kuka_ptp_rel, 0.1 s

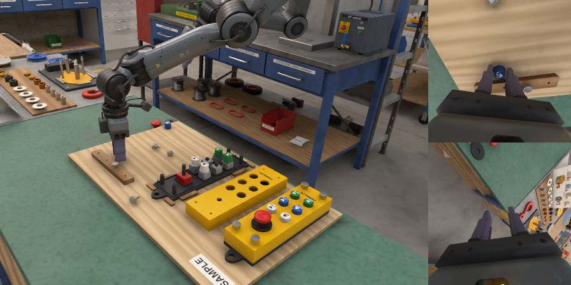R joints 1 15 -21 109 -27 -69 121, 489 -117 184, 52 15 -84, 77 35 53, 38. L joints 38 -2 19 33 33 -66 -17, 577 333 32, 0 0 -100, -47 88 0, 28. Torso joints 651. Base. Camera 239 1216 565, 7 -88 -47, -99 -10 5

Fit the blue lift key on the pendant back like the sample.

L: GRIP(2.5)
